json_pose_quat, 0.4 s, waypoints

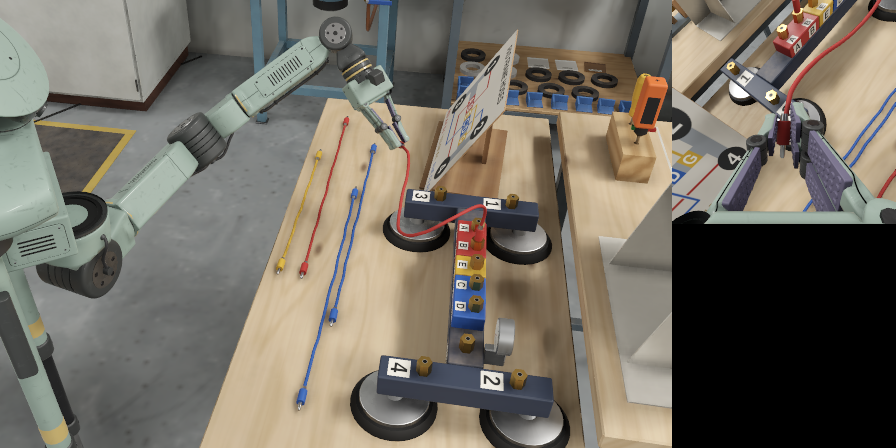R 894 50 213, 28 -65 -71, -96 -11 -27, 14. Base. Camera 208 -1067 1023, 34 70 -62, 90 -43 1
{"arm": {"position": [0.894, 0.050, 0.213], "rotation": [0.146, 0.656, -0.651, 0.354], "gripper": 0.014}, "base": [0.000, 0.000, 0.000]}

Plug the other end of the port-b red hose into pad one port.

{"arm": {"position": [0.830, 0.107, 0.116], "rotation": [0.127, 0.601, -0.770, 0.172], "gripper": 0.000}}
